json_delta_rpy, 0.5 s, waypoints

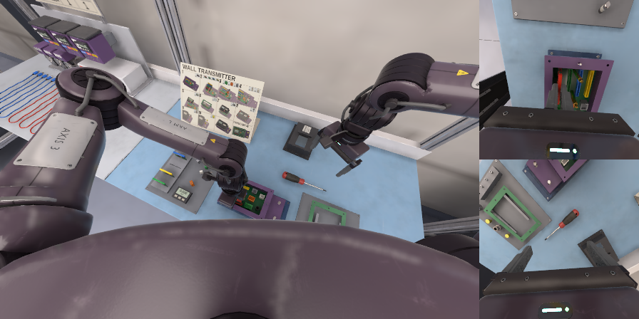R 385 -289 234, 0 0 -100, 87 50 0, 110. L 298 21 79, 0 0 -100, 91 -43 1, 5. Base. Head 0 60. Camera 122 -2 693, 49 0 -87, 0 -100 0

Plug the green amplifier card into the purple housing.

{"right": {"position": {"x": -0.2, "y": 0.0, "z": -0.3}, "rotation": {"roll": -0.1, "pitch": 0.0, "yaw": 0.0}}, "left": {"position": {"x": 0.2, "y": -0.1, "z": 1.3}, "grip": 0.18}, "base": {"forward": -0.3, "left": -0.1, "turn_left": 0.0}}
